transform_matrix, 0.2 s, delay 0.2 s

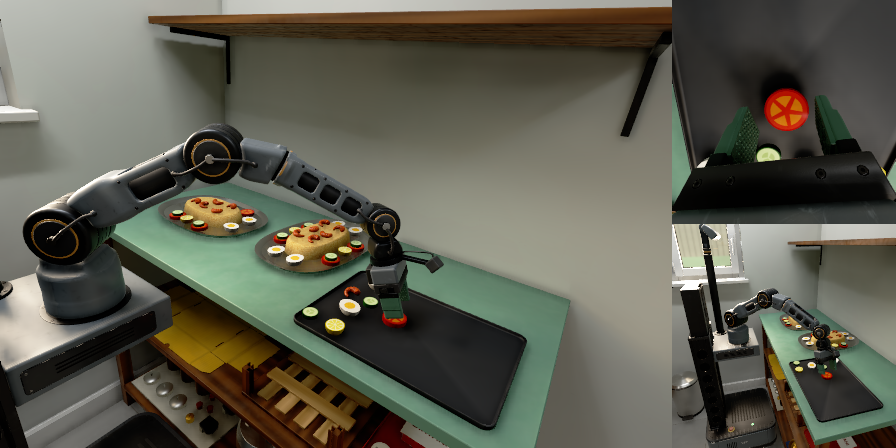R 450 -513 47, 8 -33 -94, -97 -25 1, 62. Base. Camera -201 -759 495, 78 50 -38, 57 -82 8
matrix: 0.239 -0.968 0.078 0.450 -0.911 -0.251 -0.326 -0.513 0.335 0.007 -0.942 0.047; gripper: 0.062
base: 0.000 0.000 0.000

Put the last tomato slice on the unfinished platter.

matrix: 0.235 -0.968 0.088 0.451 -0.909 -0.251 -0.333 -0.521 0.344 -0.002 -0.939 0.027; gripper: 0.059
